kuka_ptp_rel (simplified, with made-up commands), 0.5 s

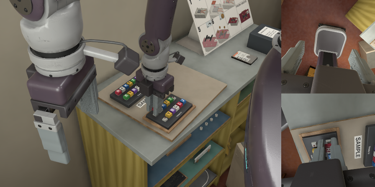R joints 14 36 62 73 0 9 -82, 374 -270 60, 0 0 -100, 92 -39 0, 14. L joints -17 19 12 111 0 39 17, 404 86 329, 0 0 -100, 0 -100 0, 94. Torso joints 732. Camera 203 377 686, 24 -72 -65, -96 -30 -2

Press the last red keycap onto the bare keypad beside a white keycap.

R: PTP_REL {A1 -0.02, A2 3.79, A3 -0.25, A4 -2.63, A5 -0.04, A6 -0.90, A7 0.06}
R: GRIP(0.0)
